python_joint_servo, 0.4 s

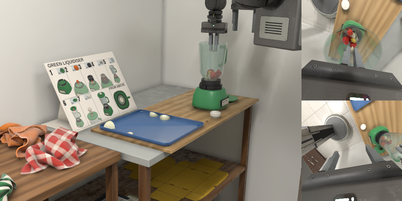R joints 127 -7 -98 120 -60 26 121, 321 39 405, 0 0 -100, 98 17 0, 82. L joints 106 -9 -119 69 -66 26 -68, 569 -13 292, 0 0 -100, 84 55 0, 11. Torso joints 927. Camera -840 1143 534, 83 -49 -26, -50 -86 1
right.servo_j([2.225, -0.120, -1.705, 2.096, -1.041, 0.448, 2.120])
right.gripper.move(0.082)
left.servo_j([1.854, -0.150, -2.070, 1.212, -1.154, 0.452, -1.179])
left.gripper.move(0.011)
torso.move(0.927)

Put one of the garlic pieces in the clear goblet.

right.servo_j([2.224, -0.120, -1.705, 2.097, -1.041, 0.447, 2.121])
left.servo_j([1.792, -0.151, -2.090, 1.208, -1.118, 0.392, -1.172])
left.gripper.move(0.027)
